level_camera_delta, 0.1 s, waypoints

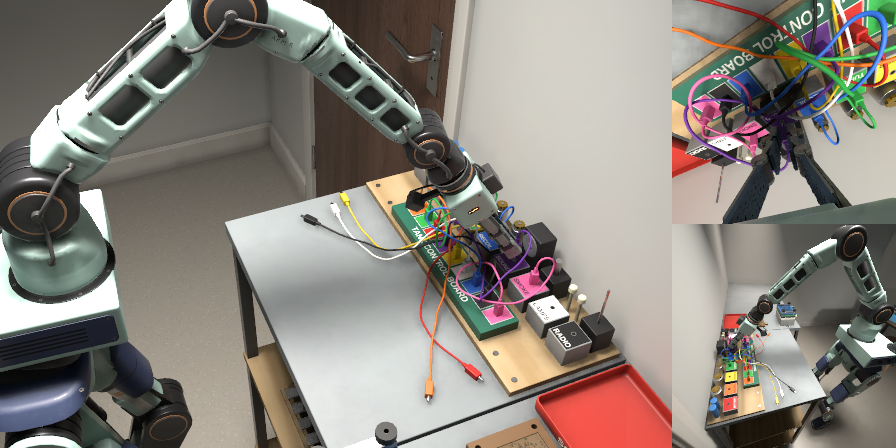R 283 917 966, 56 82 9, -14 -1 99, 11. Base. Camera 1009, 0 67 74, 100 0 0

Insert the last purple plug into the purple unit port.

R500506500500500500489 B500500500
